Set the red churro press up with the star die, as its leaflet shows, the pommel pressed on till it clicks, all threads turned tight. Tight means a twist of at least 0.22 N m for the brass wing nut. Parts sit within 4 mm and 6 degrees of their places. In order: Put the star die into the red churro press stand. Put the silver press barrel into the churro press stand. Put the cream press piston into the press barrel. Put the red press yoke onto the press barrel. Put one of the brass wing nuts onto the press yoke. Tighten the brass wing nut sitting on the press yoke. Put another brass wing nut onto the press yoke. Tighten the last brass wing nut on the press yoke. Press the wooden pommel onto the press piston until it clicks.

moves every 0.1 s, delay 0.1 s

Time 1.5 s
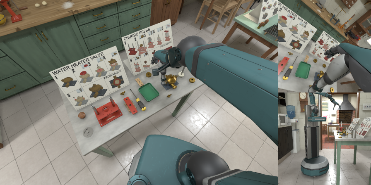C560 R525612337499600500473500596096t515488623i524605624m506606625e560532229 E519560

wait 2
Ri501500500
Ri502500500m501500500
Rm502500500
Rm502500500
hold
Ri501500500
hold
Rt500501500i501499500m500499500
R508502505500503500500t500511501i500485501m500488500
R519505514500507500500t500512501i500485501
R530511522500510500500t500515501i500487500m500488500
R537518527500511500500t500511500i500496500m500489500
R539525527500511500500t500506500i500495500m500495500
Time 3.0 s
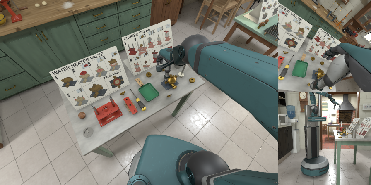C560 R534616343499600499484500599074t515502624i524590625m506593625e557531236 E519560

R539530527500511499500t500504500m500495500
R538534526501510499500t500504500i500498500m500499500
R537537524501509499500t500511500i500496500m500495500
R535539522501508499500t500503500i500498500m500498500
R534540522501508499500t500498500i500501500
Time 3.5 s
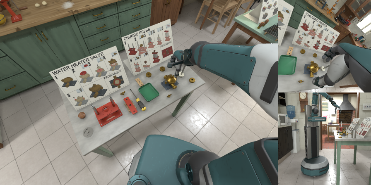C560 R552633357499600499501501600058t515512624i524585625m506586625e556532257 E519560

R533541522501507499500i500502500
R533541522501507499500t500496500
R532542521500506500500
R532542521500506500500
R532541521501506499500
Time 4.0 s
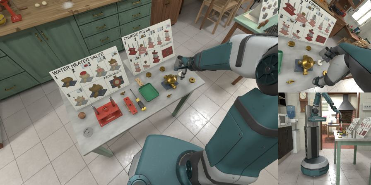C560 R568655368499600499514501599063t515508624i524586625m506585625e561539282 E519560

R532541521501506499500
R532540521501505499500
R533539522501505499500
R534538523501505500500
R535537524501506500500
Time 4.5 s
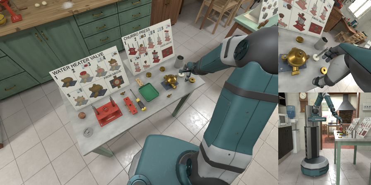C560 R584676380500600499524501597063t515508624i524586625m506585625e570554302 E519560

R536532524501505500500
R537527525501505499500
R534521523501504499500
R531516521501504500500
R525513517501503500500
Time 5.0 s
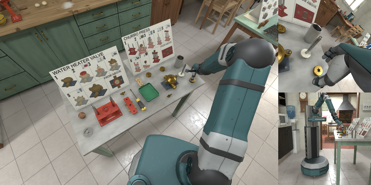C560 R601690393500600499532501595063t515508624i524586625m506585625e579570313 E519560

R518512512
R511509507501501499500
hold
R501501500500500500500
hold
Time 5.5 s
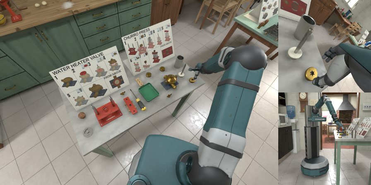C560 R608695397500600500535500594063t515508624i524586625m506585625e582575315 E519560

hold
R500502500
R500512498
R500523497
R500527498
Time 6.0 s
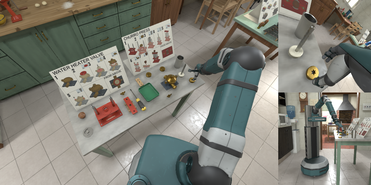C560 R608700397500600500535500594063t515508624i524586625m506585625e582578317 E519560

R500526499
R500520499501500500500
R500515499
R500508500
hold
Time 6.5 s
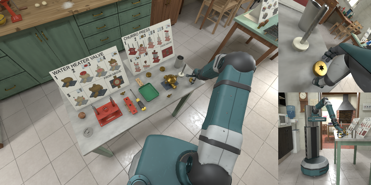C560 R608710396500600500535500594063t515508624i524586625m506585625e583585320 E519560

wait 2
Rt500505500i500495500m500495500
hold
Rt500505500i500495500m500495500
Rt500504500i500495500m500495500
Rt500504500i500495500m500495500
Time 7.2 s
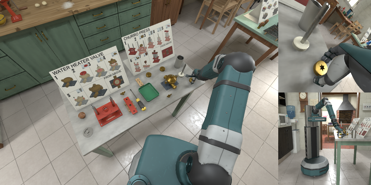C560 R608709396500600500535500594053t515513624i524581625m506580625e583585320 E519560

Rt500504500i500495500m500495500
Rt500504500i500495500m500495500
Rt500504500i500495500m500495500
Rt500504500i500495500m500495500
Rt500499500i500498500m500495500
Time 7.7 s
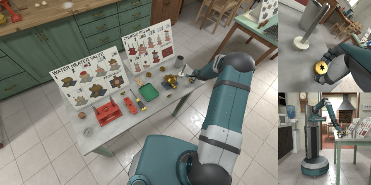C560 R608709396500600500535500594040t515517625i524573626m506572626e583585320 E519560

Rt500505499i500498499m500498499
Rt501512498i499495499m500496498
Rt501518497i499493499m500494498
Rm500494498
Rt501517497i499491499m500492498
Rt501516497i499491498
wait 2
R500484500
R500467500
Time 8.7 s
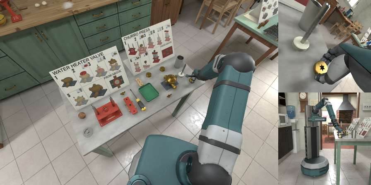C560 R608707396500600500535500594038t515519624i524572625m506571625e583584319 E519560

R497453500
R495447500
R493444500500499500500
R492444500499498500500
R491444500
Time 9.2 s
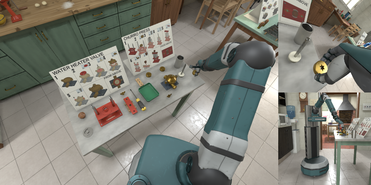C560 R605681396500600500534499594038t515519624i524572625m506571625e578565309 E519560

R489445500500498500500
R484447500500497500500
R477449500500496500500
R469455499499495500500
R461464498499493500500
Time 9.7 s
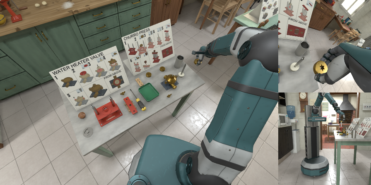C560 R595654396500600501528499596038t515519624i524572625m506571625e571551298 E519560

R453477497500492500500
R446488495500491501500
R443496493499490501500
R443498492500490500500
R444500490500490500500
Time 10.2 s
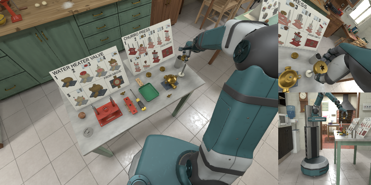C560 R569647393500600500511500599038t515519624i524572625m506571625e561545291 E519560

R444499488500490500500
R443500486500489500500
R443500485500489500500
R444500483499489501500
R445499482499489501500
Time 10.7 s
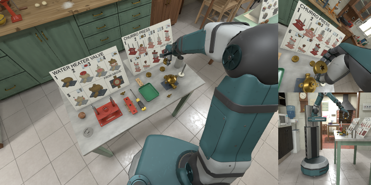C560 R540647385500600500491500600038t515519624i524572625m506571625e552541286 E519560

R445499479500489501500
R446499478500489501500
R447499476500489500500
R447500475500488500500
R447500473500488500500
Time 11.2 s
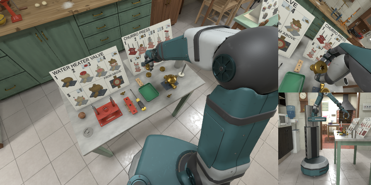C560 R513647373500600501471499596038t515519624i524572625m506571625e545539281 E519560

R449499472500489501500
R450499470500489501500
R450500468499488500500
R451499467499488500500
R452499466500488500500
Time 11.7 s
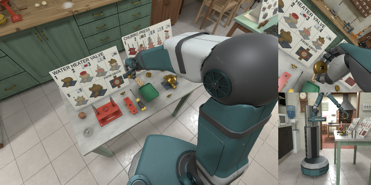C560 R489647358500600500451500587038t515519624i524572625m506571625e539538275 E519560

R453499464500488501500
R455500462500488501500
R456500461500488500500
R457500460500487500500
R458503459500488500500
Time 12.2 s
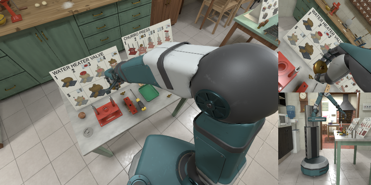C560 R466647339500600501432500574038t515519624i524572625m506571625e533537270 E519560

R461509460499489501500
R470524468499491500500
R481540479500494500500
R490549489
R496550495
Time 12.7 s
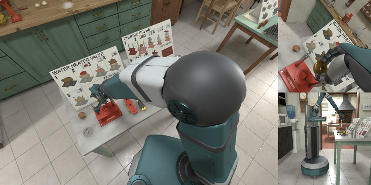C560 R454662325500600500423500564038t515519624i524572625m506571625e522543273 E519560

R499544498
R500538499
R500530499
R500522500
R500511500
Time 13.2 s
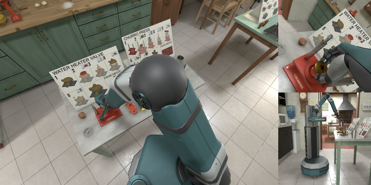C560 R453681325500600500423500564038t515519624i524572625m506571625e512552281 E519560

R501503500500500500500
hold
hold
R500500500
R500502500
R501504499500501501500
